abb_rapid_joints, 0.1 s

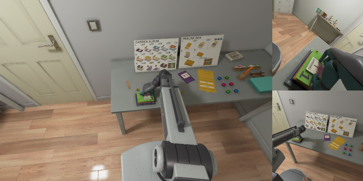R joints 11 73 61 36 -86 -107, 531 10 43, -5 1 -100, 0 100 1, 20, tips 16 20 106, 17 77 105, 7 33 70, -8 28 64, -17 31 57. Torso joints 675. Base. Camera 25 162 864, 57 -7 -82, -12 -99 0
MoveAbsJ [11.4,73.4,60.7,36.0,-86.1,-107.3], vmax, fine, tool0;
g_MoveTo 20.3;
Set_thumb [16.4,19.7,106.4];
Set_index [16.8,77.2,105.2];
Set_middle [6.8,32.7,70.1];
Set_ring [-8.2,28.4,64.3];
Set_little [-17.4,30.7,56.9];
Set_torso [675.2];
Set_base [0.0,0.0,0.0];

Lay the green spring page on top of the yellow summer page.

MoveAbsJ [11.4,73.1,62.2,36.0,-85.8,-107.5], vmax, fine, tool0;
g_MoveTo 5.5;
Set_thumb [16.8,28.4,103.3];
Set_index [18.4,66.2,101.3];
Set_middle [6.8,32.3,70.3];
Set_ring [-8.1,28.5,63.5];
Set_little [-16.2,30.8,58.1];
Set_base [-0.1,0.2,0.0];
